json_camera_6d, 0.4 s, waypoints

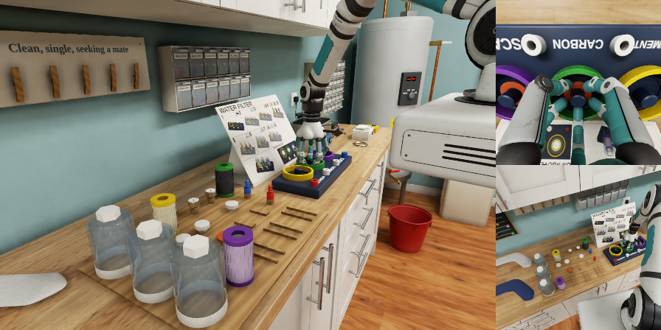R 230 -16 1118, 3 94 33, -100 5 -5, 39, tips 0 -29 148, 25 -8 147, 15 22 147, -16 21 147, -27 -8 147. Base. Camera 416, -3 -94 -33
{"arm": {"position": [0.230, -0.016, 1.118], "rotation": [0.066, 0.329, -0.942, -0.997, 0.047, -0.053], "gripper": 0.039, "thumb": [0.000, -0.029, 0.148], "index": [0.025, -0.008, 0.147], "middle": [0.015, 0.022, 0.147], "ring": [-0.016, 0.021, 0.147], "little": [-0.027, -0.008, 0.147]}, "base": [0.000, 0.000, 0.000]}

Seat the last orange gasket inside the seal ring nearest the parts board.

{"arm": {"position": [0.224, -0.059, 1.096], "rotation": [0.066, 0.327, -0.943, -0.997, 0.047, -0.053], "gripper": 0.059, "thumb": [0.000, -0.037, 0.147], "index": [0.035, -0.011, 0.147], "middle": [0.022, 0.030, 0.147], "ring": [-0.022, 0.030, 0.147], "little": [-0.036, -0.012, 0.147]}, "base": [0.000, 0.000, 0.000]}
